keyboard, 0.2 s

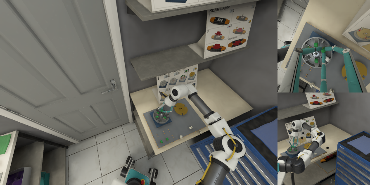R 194 833 402, -20 98 3, 91 18 37, 12, tips 0 -13 199, 9 6 198, -12 7 199. Base. Camera 919, 0 82 57, 100 0 0

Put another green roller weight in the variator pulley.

> a1 f4 w1 x12
